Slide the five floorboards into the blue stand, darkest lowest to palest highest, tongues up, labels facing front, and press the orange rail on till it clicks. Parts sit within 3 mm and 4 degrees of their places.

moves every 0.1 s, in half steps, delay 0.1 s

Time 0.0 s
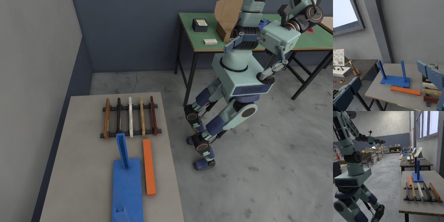C550 R564580368419529449446497584138e603518479

hold
B501502500
B503507500
B506514500
B509520500
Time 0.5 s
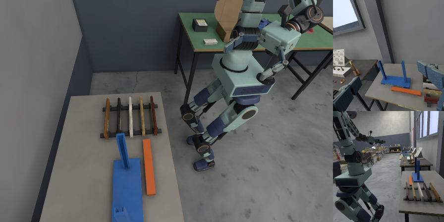C550 R564580366419529449446498584138e603518477

B511525500
B513529500
B514532500
B515534500
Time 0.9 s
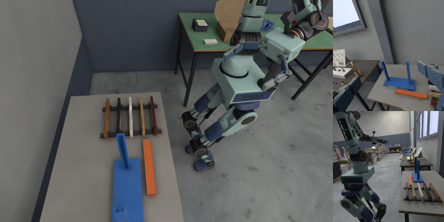C550 R561580354419529449446497584138e600518466

B514534499
B513531499
B512528500
B511524500
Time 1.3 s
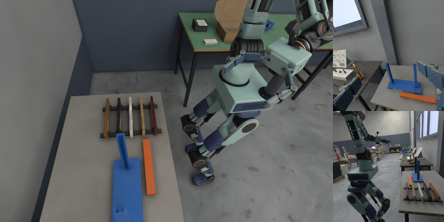C550 R557580339419529449446497584138e596518451

B508518500
B505511500
hold
hold
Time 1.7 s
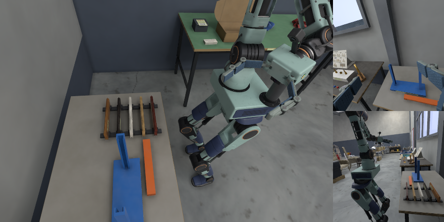C550 R555580331419529449446497584138e594517442

hold
hold
hold
hold
R494504504501504498500
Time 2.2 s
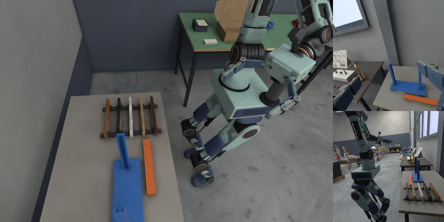C550 R555580331419529449446497584138e594518442

R480514508503508495500
R466524515507514490500
R454532527509520486500
R446540534509524482500e513498486
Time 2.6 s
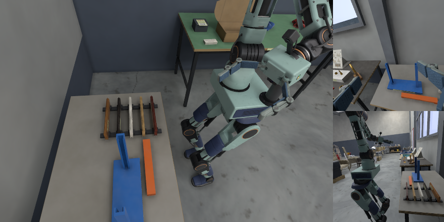C550 R551583333417534455451497587138e594517440

R438548546509530476500e516496481
R435554553507536472500e511496477
R434560559506540469500e507496470
R435562567506542465500e505496467
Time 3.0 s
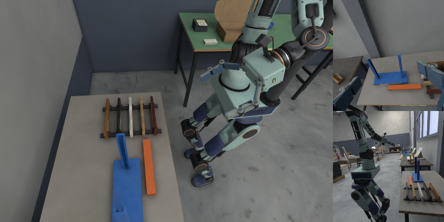C550 R538593343417550477472498596138e597516436

R438562575500546462500e503494466
R442560576494548462500e498496466
R446562572489548462500e493496463
R448564564484548464500e485498457
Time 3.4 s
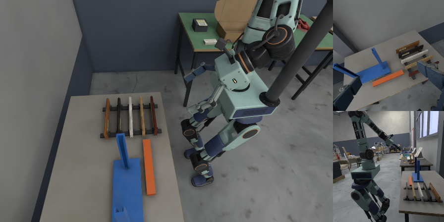C550 R524607358431572504506501600138e597515429

R447570550479544470500e477498456
R444578538473540478500e467500453
R441586532468538483500
R441584532468536489500
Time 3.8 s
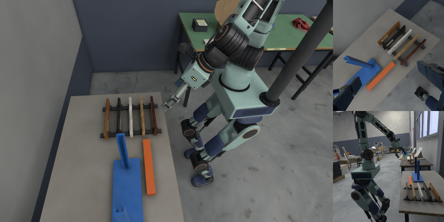C550 R511623370454588511541511590138e592515419

R439578540468538493500
R437574548468540498500e440510476
R438566555469540501500e437512488
R442556561470540503500
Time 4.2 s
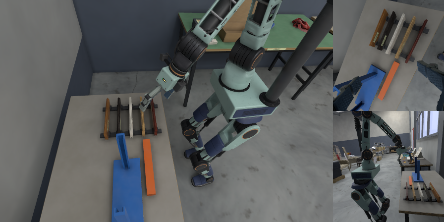C550 R498641378462592501567527569138e580516410

R447550565475538506500
R452542568479536508500
R457536568480534508500
R465530565485530508500
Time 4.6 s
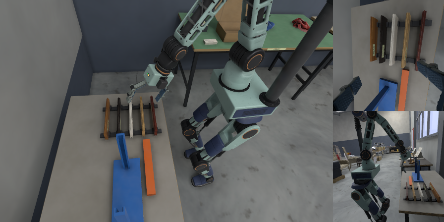C550 R485652392459591495582540540138e566519410

R472524560489526508500
R478518551492520507500
R485514541493516506500
R492510527496512505500
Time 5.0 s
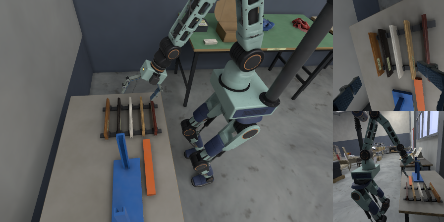C550 R478658405452588495586548518138e558522413

R496504514
hold
hold
hold
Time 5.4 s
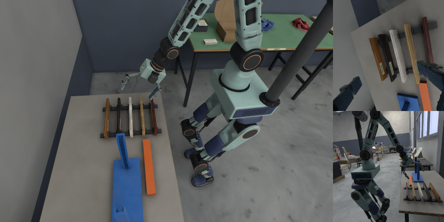C550 R477659409450587495586550513138e556523414

R479518497500500496460
R458536495501500489460
R450544494501500479460
R452542493502500472460
